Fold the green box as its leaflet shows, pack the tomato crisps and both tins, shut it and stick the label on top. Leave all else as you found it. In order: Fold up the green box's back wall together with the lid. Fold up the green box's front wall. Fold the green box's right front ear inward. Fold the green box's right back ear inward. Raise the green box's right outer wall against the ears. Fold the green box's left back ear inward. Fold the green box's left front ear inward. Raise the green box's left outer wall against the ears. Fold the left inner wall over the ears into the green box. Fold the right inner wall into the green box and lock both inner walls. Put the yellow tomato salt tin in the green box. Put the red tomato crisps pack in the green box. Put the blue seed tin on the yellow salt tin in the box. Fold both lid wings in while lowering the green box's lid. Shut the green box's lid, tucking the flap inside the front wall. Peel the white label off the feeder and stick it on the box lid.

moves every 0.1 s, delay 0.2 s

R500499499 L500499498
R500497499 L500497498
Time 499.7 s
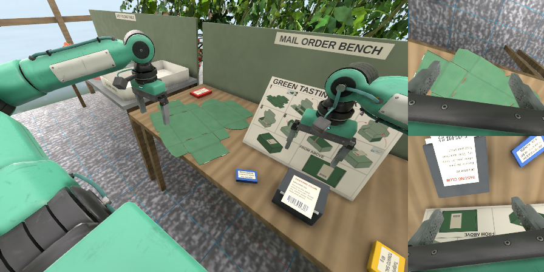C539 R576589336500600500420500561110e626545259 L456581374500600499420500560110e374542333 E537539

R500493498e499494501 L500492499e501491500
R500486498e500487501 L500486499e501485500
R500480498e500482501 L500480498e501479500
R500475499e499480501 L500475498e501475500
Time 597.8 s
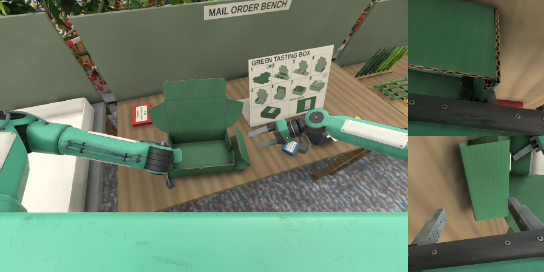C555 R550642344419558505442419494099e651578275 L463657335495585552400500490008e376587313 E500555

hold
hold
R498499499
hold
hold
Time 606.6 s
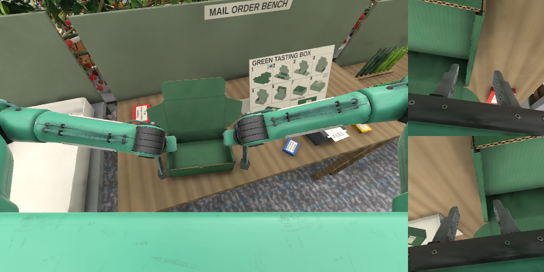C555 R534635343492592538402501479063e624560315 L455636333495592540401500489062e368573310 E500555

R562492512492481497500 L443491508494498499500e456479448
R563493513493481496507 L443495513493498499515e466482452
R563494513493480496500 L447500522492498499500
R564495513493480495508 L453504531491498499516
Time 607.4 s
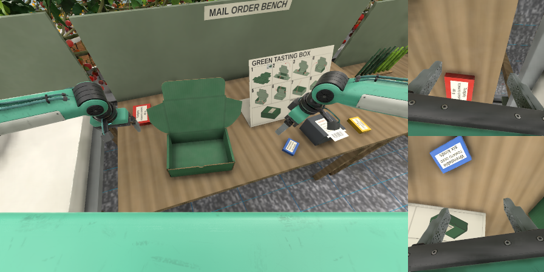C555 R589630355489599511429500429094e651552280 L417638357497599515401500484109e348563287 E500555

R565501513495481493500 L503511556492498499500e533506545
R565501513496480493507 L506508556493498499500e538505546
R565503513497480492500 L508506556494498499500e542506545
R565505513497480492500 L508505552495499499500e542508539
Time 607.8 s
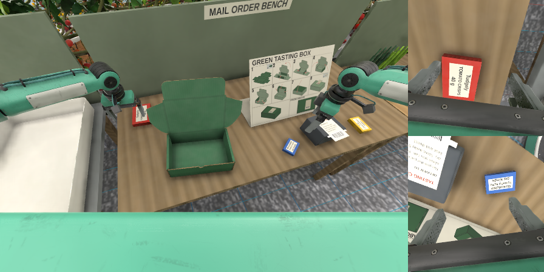C555 R613631360495600503449500414109e653551276 L418642378499600504402500481109e361566304 E500555

R565506514497480492500 L506502532e529505525
R564507514498480491500 L503501510
R564508514499481491500
R563508515499481491500
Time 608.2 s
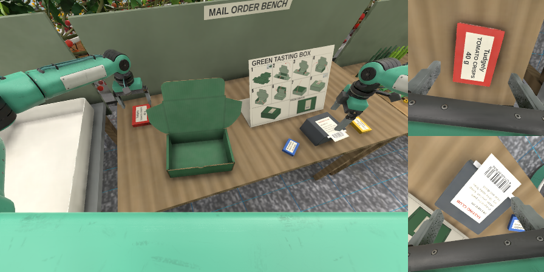C555 R642634365506600498477500403109e652552277 L420644393500600499402500480109e372568314 E500555

R563510516500480491500
R564512517501480491500e490507519
R564513517501480491500
R558512516502482491500
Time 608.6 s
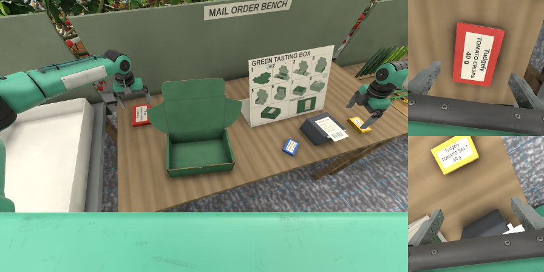C555 R673639373519598502508500400109e649555283 L420644393499600500402499481109e372567314 E500555

R535508509502489494500
R511502503501496497500
hold
hold
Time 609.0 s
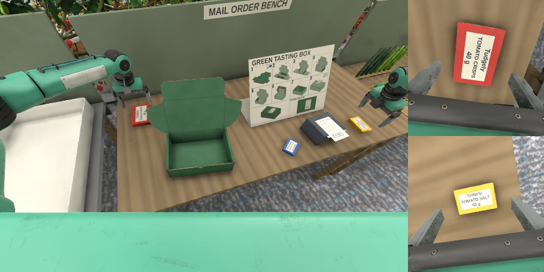C555 R686642376524597506521500402109e646559288 L420643393499600500402499481109e372567314 E500555

hold
hold
R498498500 L499499500
R497497500
hold
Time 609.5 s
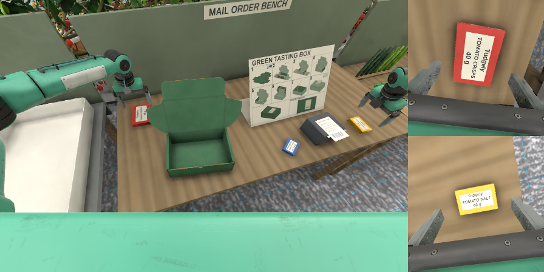C555 R686642376525597506522500402109e646559288 L420643393499600500402499480109e372567314 E500555

L499499499
hold
hold
R499513500500499500500 L499499499
R499527501500498500500
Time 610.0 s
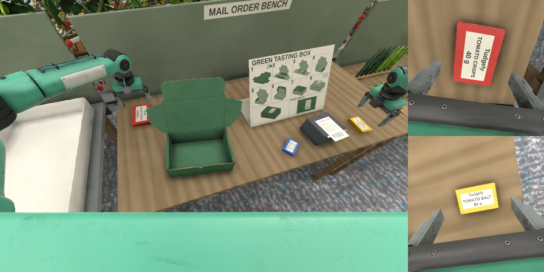C555 R686642377525597506522500402109e646559288 L420643393499600500402499481109e372567315 E500555

R499532501
R500527500500499500500e490516514
R501522500e489513513
R502518499501500500471
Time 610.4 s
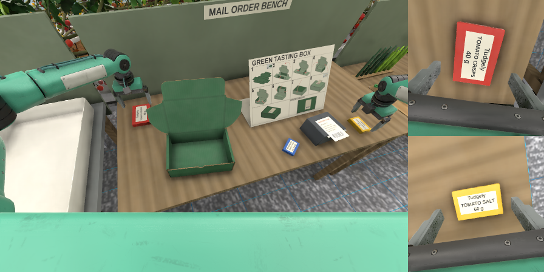C555 R686656377525597506524500403109e643565292 L420643393499600500402499480109e372567314 E500555

R501512498
R500504499
R499501499
hold
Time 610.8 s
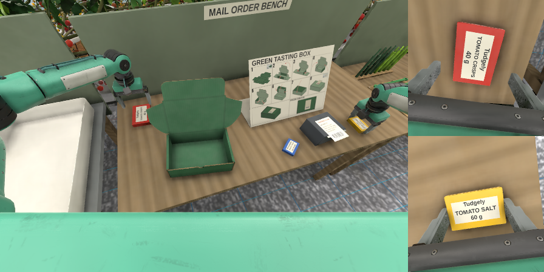C555 R687660378524597507524501403084e641569295 L420643393499600500402499480109e372568315 E500555

R499500499
R499498499
R497486499
R496471498
R494456497
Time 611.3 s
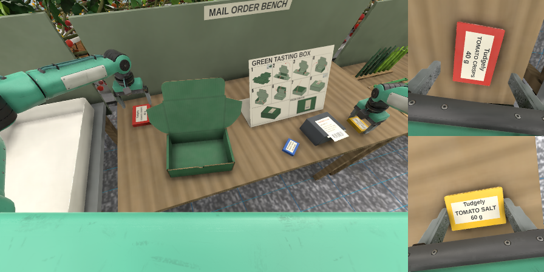C555 R686658377525597507524501403084e642567294 L420644393499600500402499481109e372568314 E500555

R493452497e508475489
R495467498e503484496
hold
hold
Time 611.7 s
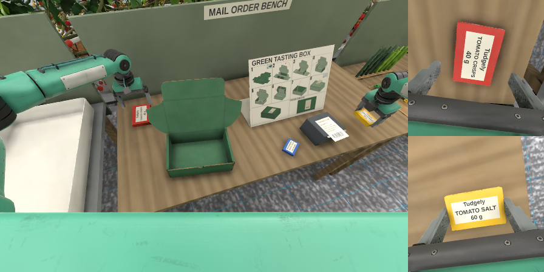C555 R685643377525597507524501403084e646558288 L420643393499600500402499480109e372567315 E500555

R499499499
R499497499500500499500
hold
hold
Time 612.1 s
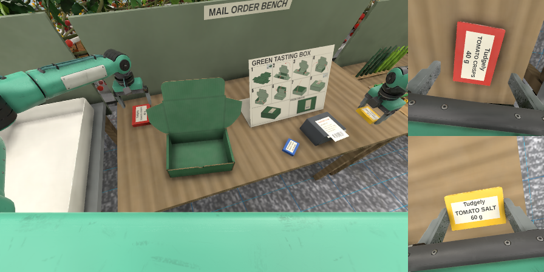C555 R684642377524597507524501403084e646558288 L420643393499600500402499481109e372567314 E500555

hold
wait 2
R499498498
hold
hold
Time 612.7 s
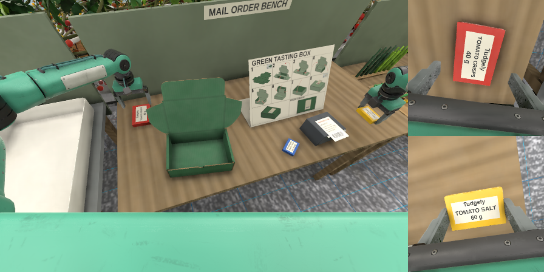C555 R685642377525597507524500403084e646558288 L420643393499600500402499480109e372567314 E500555

hold
R475488491
R450478482500501500500
R439476477500502500500
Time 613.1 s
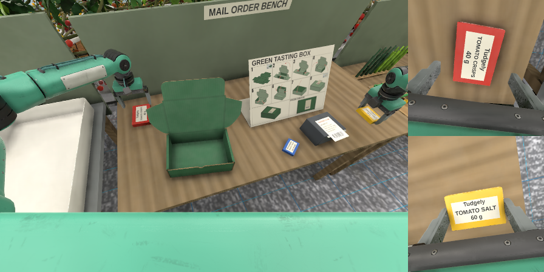C555 R681641376525597506524500403084e648557285 L420644393499600500402499480109e372567314 E500555

R437480477500502500500e508489482
R437486479500502500500e504490490
R437490480499502501500
R436493480499502501500
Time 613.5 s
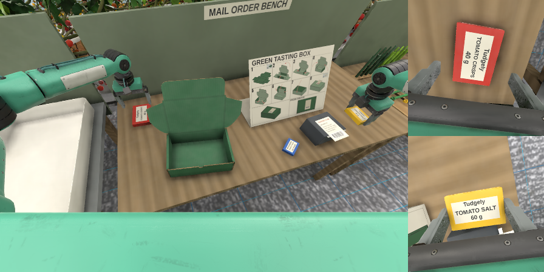C555 R655633367526596507521501402084e653551275 L420643393499600500402499480109e372567315 E500555

R435495480500502500500
R434496481500502500500
R434498482e492495518
R434499484499502500500e489493524
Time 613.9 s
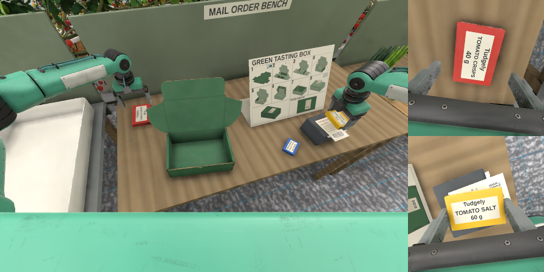C555 R624631358526596506518501402084e652550276 L420643393499600500402499480109e372567315 E500555

R434500484e484494531
R434501484500501501500e482495532
R434500485500501501500
R434500486500502500500
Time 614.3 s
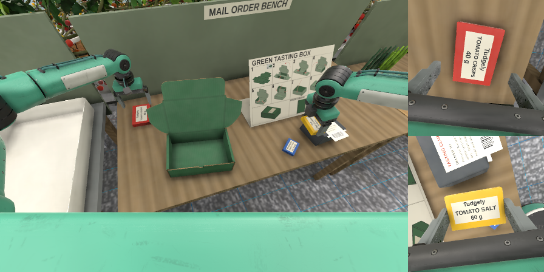C555 R596631352526597505516501401084e647548287 L420643393499600500402499481109e372567315 E500555

R435500486
R435500487500501501500e465498542
R435500487500501501500e461498542
R435500488e456500542
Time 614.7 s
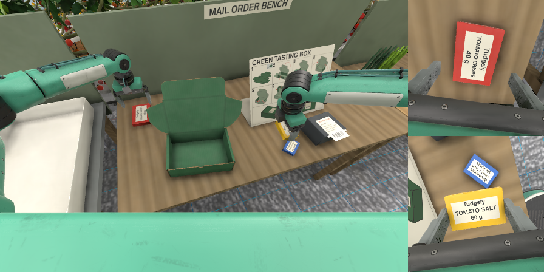C555 R568631347526597504514501401084e634547304 L420643393499600500402499480109e372567315 E500555

R435499488500501500500e451501541
R435499489
R435499489500501501500
R435498489500501501500
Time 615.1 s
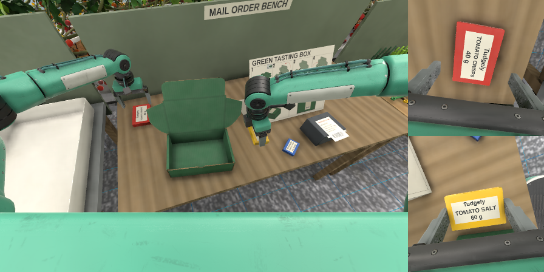C555 R540632342526596504512500401084e614548321 L420644393500600500402500480109e373567314 E500555

R438499490e441505526
R449508492e451508519
R464520494e463515513
R483533496 Le503502502
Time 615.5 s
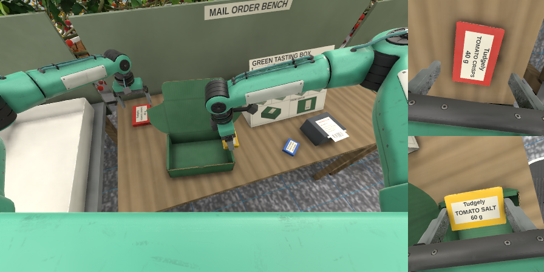C555 R517633339526596503511500401084e591550332 L420643393500600500402500481109e373567314 E500555

R496541498
R502545499e494529501
R501538500e492520501
R501529499
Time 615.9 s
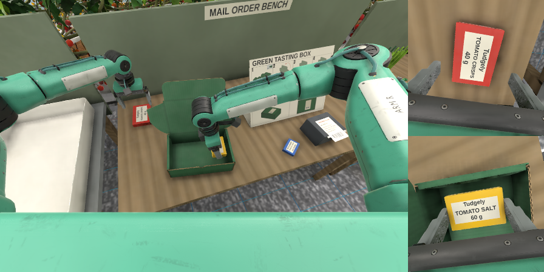C555 R512650338526597503511500401084e584561334 L420644393500600500402500481109e373568314 E500555

R501520499500501500510
R501511499500501500507
R501504499
hold
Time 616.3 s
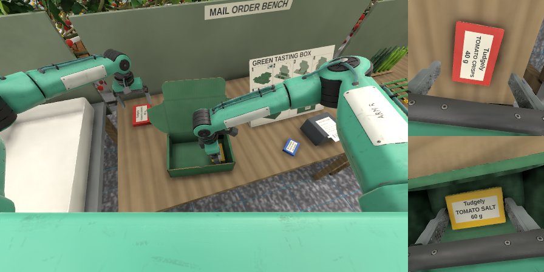C555 R512660338526597503511500401093e582567334 L420643393500600500402500480109e373568314 E500555

R501496499
R501485499
R501473499
R501464499
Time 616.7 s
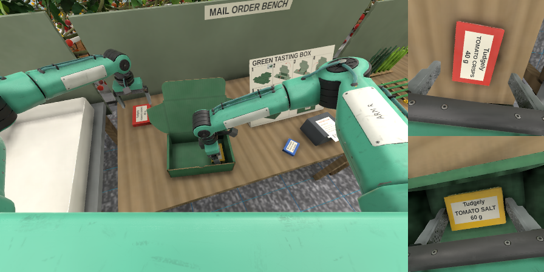C555 R512657338526597503511500401091e582565334 L420644393500600500402500480109e373568314 E500555

R501460499
R501457499e506474499 Le503502502
R501457499e506473498
R501472499 Le504499504
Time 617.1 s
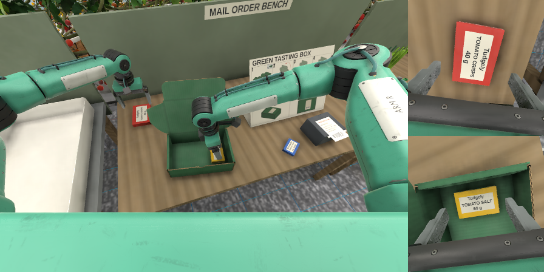C555 R512641338526597503511500401091e585556334 L420644393500600500402500480109e373568314 E500555

hold
hold
R501501499
hold
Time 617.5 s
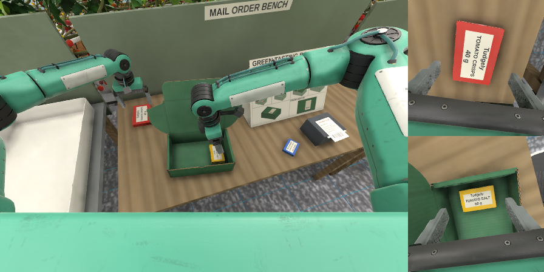C555 R512634338526597503511500401091e586551334 L420644393500600500402500481109e373568315 E500555

hold
R502499499
hold
R502500499
hold
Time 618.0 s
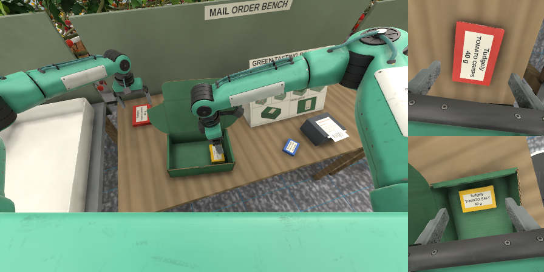C555 R513634338526597503511500401091e586551334 L420644393500600500402500481109e373568314 E500555

hold
hold
L500513499
L500528498
L500532498
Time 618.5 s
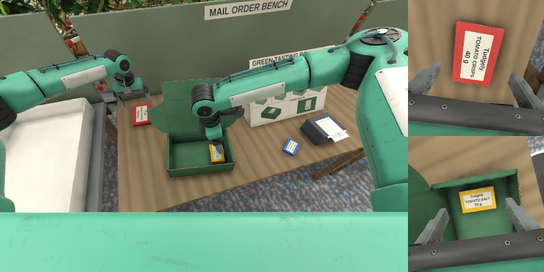C555 R513634338526597503511500401091e586551334 L420644393500600500402500480109e373569315 E500555

L500527499
L500523499
L501520499500499500476
L501513499
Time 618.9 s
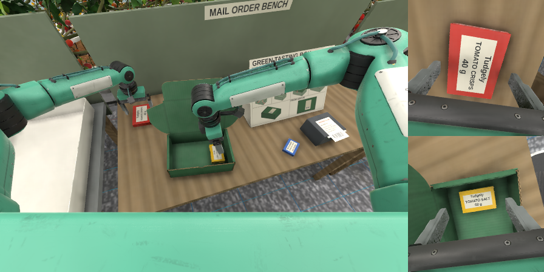C555 R513634338526597503511500401091e586551334 L419657393500600500402500481109e375575315 E500555

L501505499
Le504500504
hold
hold
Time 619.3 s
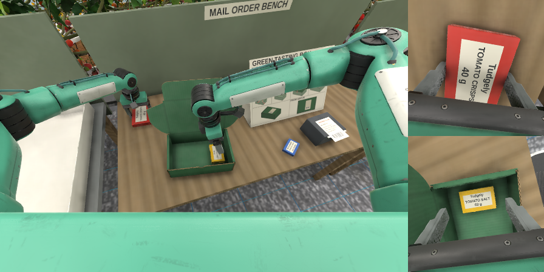C555 R513634338526597503511500401091e586551334 L420662393500600500402500480088e376577316 E500555

L501497499
L501485499
L501471499
L501456498
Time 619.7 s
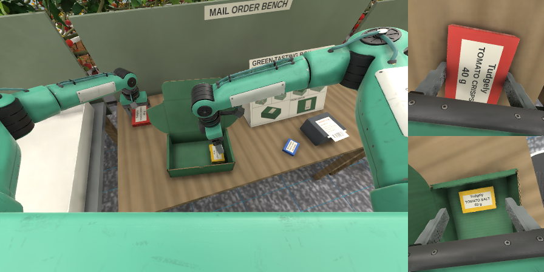C555 R513634338526597503511500401091e586551334 L420661393500600499402500480087e376575315 E500555

L501452498e495478500
L501467499
L501488499
hold
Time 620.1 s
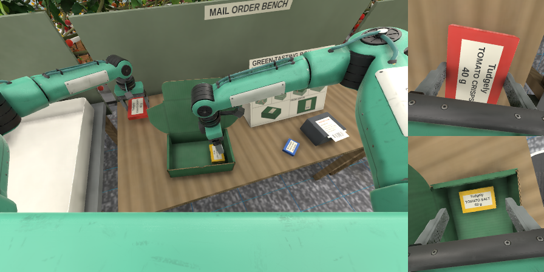C555 R513634338526597503511500401091e586551334 L420644393500600500402500480087e373567314 E500555

hold
hold
hold
L502498498
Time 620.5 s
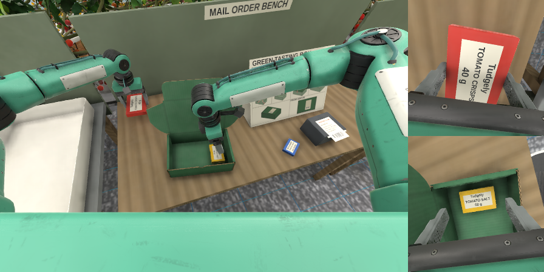C555 R513634338526597503511500401091e586551334 L420643393500600500402500480087e373567314 E500555

hold
hold
hold
R520485500500500500505 L500489474500501500500
R539474500500500500510 L500480449
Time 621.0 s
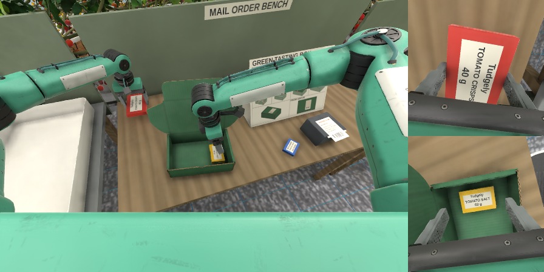C555 R513634338526597503511500401091e586551333 L420643391500600500402500480087e373567314 E500555

R550482499 L501474438e467487469
R553501500 L503475439e471487469
R549521502 L504477441499501500500e475490470
R545532503500502500500 L507477441e478491471
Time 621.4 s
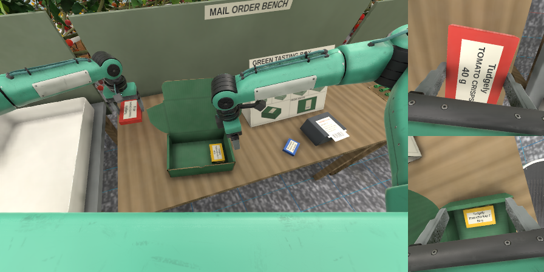C555 R534629339525597503511500401093e605547327 L420633367500600500402500481087e358562301 E500555

R549526503500510503500 L510477441e482493474
R557511505501520507500 L515476441500501500500e487494479
R562505506501525509500 L524477444e492492488
R563505507501525509500 L532479448499502500500
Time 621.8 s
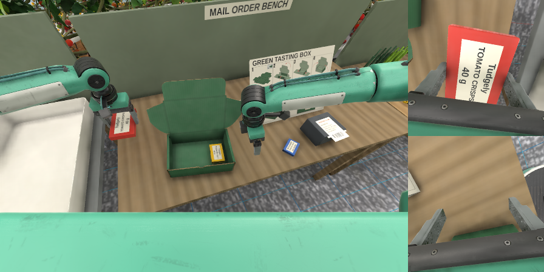C555 R554638341521598500495501400101e625552314 L424625345500600500402500482087e350559289 E500555

R563505508502525508500 L543485459
R561505509503525507500e538505450 L552491471499502500500
R562505510504525507500e531504451 L559499486
R557505509504523507500e525504456 L561507498499502500500
